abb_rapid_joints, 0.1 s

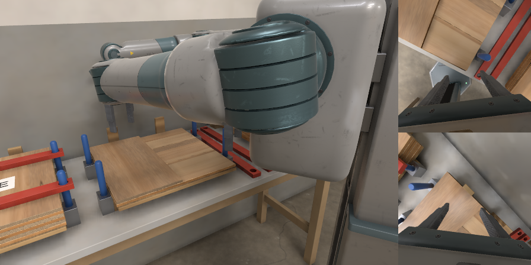R joints 85 31 -88 82 -94 89 -131, 694 -190 154, 0 0 -100, 4 -100 0, 95. L joints 80 -20 -91 112 -98 95 135, 260 -211 155, 0 0 -100, 5 -100 0, 96. Torso joints 681. Base. Camera 7 555 524, 41 -83 -39, -90 -43 -2
T_ROB_R: MoveAbsJ [85.4,30.7,-88.4,82.3,-94.2,88.8,-130.9], vmax, fine, tool0;
T_ROB_R: g_MoveTo 95.5;
T_ROB_L: MoveAbsJ [80.3,-20.0,-91.5,112.1,-97.8,95.2,134.9], vmax, fine, tool0;
T_ROB_L: g_MoveTo 96.4;
Set_torso [680.8];
Set_base [0.0,0.0,0.0];

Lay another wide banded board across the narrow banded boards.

T_ROB_R: MoveAbsJ [85.4,30.8,-88.4,82.3,-94.2,88.7,-130.9], vmax, fine, tool0;
T_ROB_L: MoveAbsJ [80.4,-20.1,-91.5,112.1,-97.8,95.2,134.8], vmax, fine, tool0;
Set_base [-0.2,-1.3,-0.2];
